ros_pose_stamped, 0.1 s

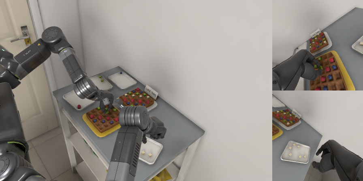R 492 -282 173, 0 0 -100, 98 18 0, 12, tips 15 27 125, 15 66 126, 6 44 74, -10 40 66, -22 39 60. L 459 18 78, 0 1 -100, -94 -34 -1, 2, tips 15 -34 124, 16 -58 126, 7 -44 69, -10 -41 61, -22 -40 56. Base. Camera 145 -672 827, 44 63 -63, 85 -53 6
right_pose: {position: {x: 0.4922, y: -0.2819, z: 0.1733}, orientation: {x: -0.641, y: -0.768, z: -0.001, w: 0.003}}
right_gripper: {position: 0.0124}
right_thumb: {thumb_x: 0.0150, thumb_y: 0.0273, thumb_z: 0.1246}
right_index: {index_x: 0.0151, index_y: 0.0658, index_z: 0.1256}
right_middle: {middle_x: 0.0062, middle_y: 0.0437, middle_z: 0.0742}
right_ring: {ring_x: -0.0097, ring_y: 0.0401, ring_z: 0.0660}
right_little: {little_x: -0.0216, little_y: 0.0392, little_z: 0.0596}
left_pose: {position: {x: 0.4590, y: 0.0183, z: 0.0783}, orientation: {x: -0.820, y: 0.573, z: 0.002, w: 0.006}}
left_gripper: {position: 0.0017}
left_thumb: {thumb_x: 0.0147, thumb_y: -0.0342, thumb_z: 0.1242}
left_index: {index_x: 0.0161, index_y: -0.0578, index_z: 0.1257}
left_middle: {middle_x: 0.0067, middle_y: -0.0440, middle_z: 0.0689}
left_ring: {ring_x: -0.0097, ring_y: -0.0408, ring_z: 0.0610}
left_little: {little_x: -0.0216, little_y: -0.0401, little_z: 0.0556}
base: {forward: 0.0000, left: 0.0000, turn_left: 0.000}

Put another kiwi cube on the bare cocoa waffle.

right_pose: {position: {x: 0.4921, y: -0.2819, z: 0.1732}, orientation: {x: -0.641, y: -0.768, z: -0.001, w: 0.003}}
right_gripper: {position: 0.0123}
right_thumb: {thumb_x: 0.0152, thumb_y: 0.0277, thumb_z: 0.1244}
right_index: {index_x: 0.0153, index_y: 0.0659, index_z: 0.1256}
right_middle: {middle_x: 0.0062, middle_y: 0.0436, middle_z: 0.0742}
right_ring: {ring_x: -0.0097, ring_y: 0.0401, ring_z: 0.0661}
right_little: {little_x: -0.0213, little_y: 0.0393, little_z: 0.0598}
left_pose: {position: {x: 0.4417, y: -0.0212, z: 0.0705}, orientation: {x: -0.775, y: 0.632, z: 0.002, w: 0.001}}
left_gripper: {position: 0.0000}
left_thumb: {thumb_x: 0.0152, thumb_y: -0.0392, thumb_z: 0.1225}
left_index: {index_x: 0.0168, index_y: -0.0532, index_z: 0.1244}
left_middle: {middle_x: 0.0067, middle_y: -0.0440, middle_z: 0.0679}
left_ring: {ring_x: -0.0098, ring_y: -0.0404, ring_z: 0.0616}
left_little: {little_x: -0.0210, little_y: -0.0401, little_z: 0.0551}
base: {forward: -0.0001, left: -0.0001, turn_left: 0.000}
